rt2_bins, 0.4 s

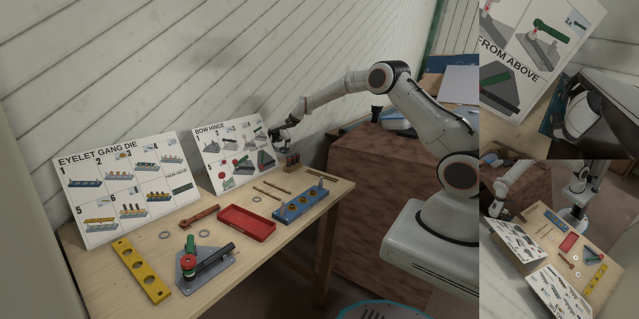R 831 -198 61, 1 0 -100, 100 -1 1, 23, tips 24 37 155, 24 97 156, 9 64 89, -14 61 79, -31 59 73. Base. Camera 81 828 546, 66 -64 -39, -71 -71 -2

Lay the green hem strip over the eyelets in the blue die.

0 92 129 173 128 130 129 241 128 128 128 128 128 128 128 128 128 128 128 128 128 128 128 128 128 128
